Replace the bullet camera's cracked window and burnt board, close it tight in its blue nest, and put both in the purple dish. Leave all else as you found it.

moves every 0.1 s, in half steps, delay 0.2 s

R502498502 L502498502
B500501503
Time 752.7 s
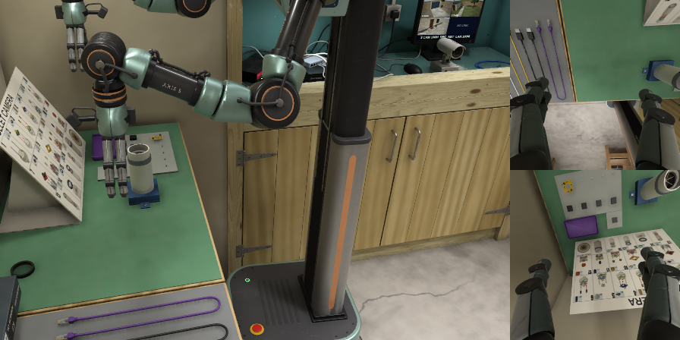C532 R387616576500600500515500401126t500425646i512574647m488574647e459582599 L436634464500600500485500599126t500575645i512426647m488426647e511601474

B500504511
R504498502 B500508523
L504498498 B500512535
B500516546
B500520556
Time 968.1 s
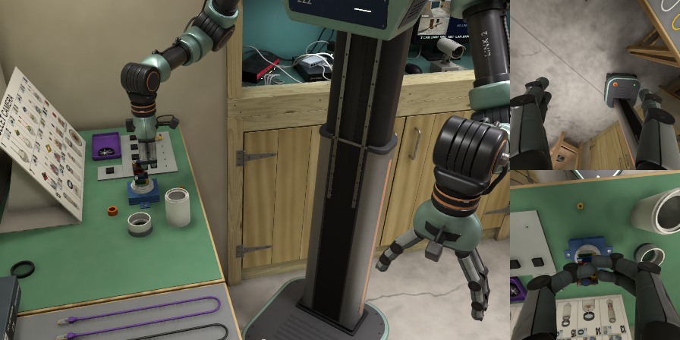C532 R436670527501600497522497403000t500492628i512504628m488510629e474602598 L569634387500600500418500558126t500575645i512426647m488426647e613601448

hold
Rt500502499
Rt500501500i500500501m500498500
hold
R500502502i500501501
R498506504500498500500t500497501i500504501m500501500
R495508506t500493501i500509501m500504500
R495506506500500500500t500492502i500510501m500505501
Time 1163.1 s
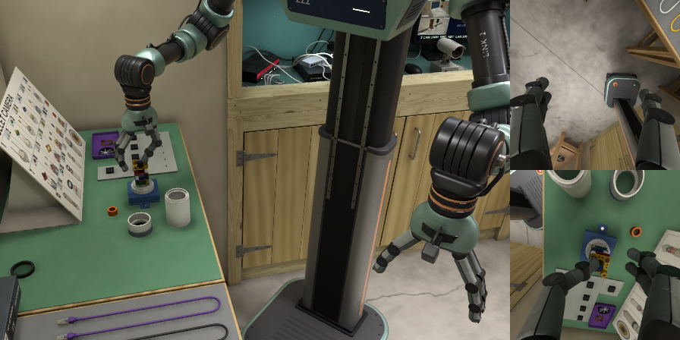C532 R433665526500600500428500430039t500497642i512554646m488554647e470601597 L568634387500600500418500558126t500575645i512426647m488426647e612601447

R504498500500382500500
R504498500500380500500
R504498502500382500500
R504500504500380500500
R504498504500382500500
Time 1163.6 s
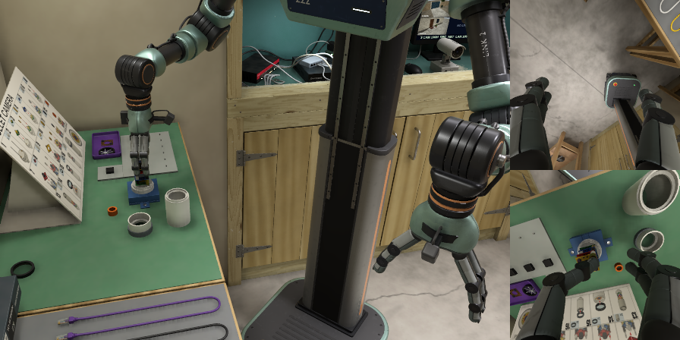C532 R434665526500600500525500403039t500497642i512554646m488554647e471601597 L568634387500600500418500558126t500575645i512426647m488426647e612601447

R504498504500382500500
R504498504500380500500
R502500504500382500500
R502498504500382500500
R502498504500384500500
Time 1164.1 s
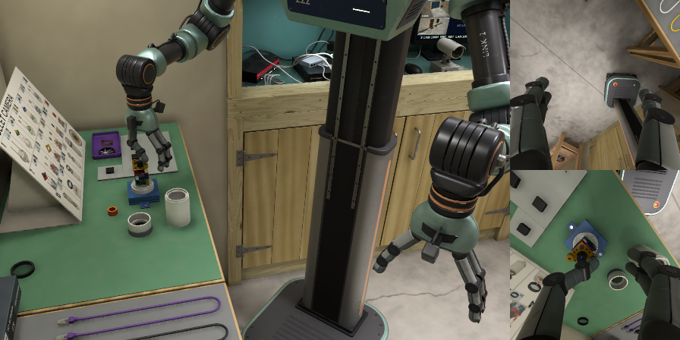C532 R435665526500600500597500475039t500497642i512554646m488554647e471600597 L568634387500600500418500558126t500575645i512426647m488426647e612601447

R502498504500382500500
R500500504500382500500
R500506504500414500500
R502514504500460500500
R502514502
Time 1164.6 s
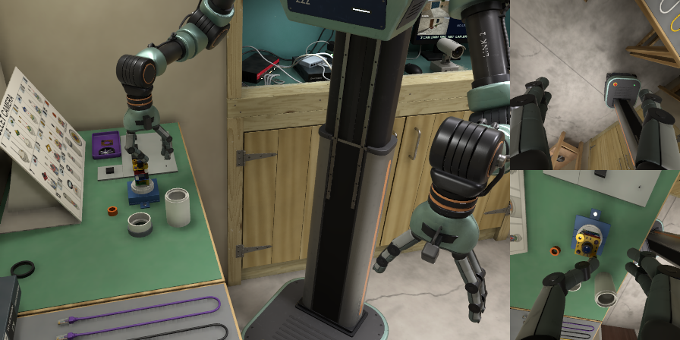C532 R434665527500600500572499569039t500497642i512554646m488554647e470600598 L568634387500600500418500558126t500575645i512426647m488426647e612601447

hold
R502508504500534500500
R504508504500580500500t500496503
R504508502500612500500t500494504
R504508502500622498500t500492505
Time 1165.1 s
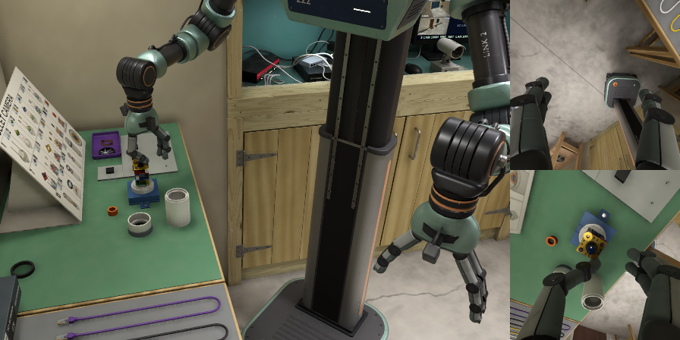C532 R434666527500600500576500565037t500500640i512554646m488554647e471601597 L568634386500600500418500558126t500575645i512426647m488426647e612601447

R504508502500620498500t500489506
R502508500500622498500t500488507
R500510500500622500500t500488507
R498510500500622500500t500488506
R498512500500624498500t500489505
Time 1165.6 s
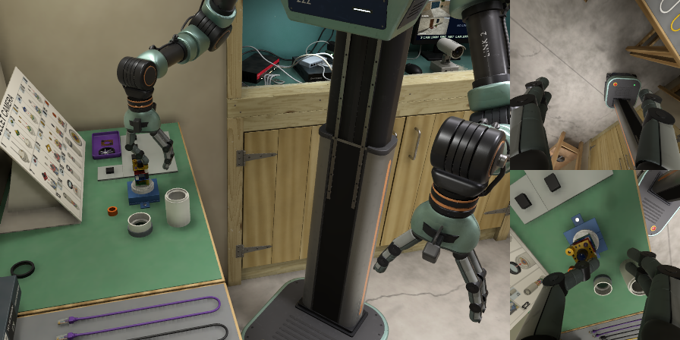C532 R435666526500600500595500468039t500497643i512554646m488554647e472601596 L568634387500600500418500558126t500575645i512426647m488426647e612601447

R496512502500620498500t500490504
R496512504500620500500t500492503
R496514504500622500500t500494502
R496512504498624500500t500495501
R495512506498622500500t500497501
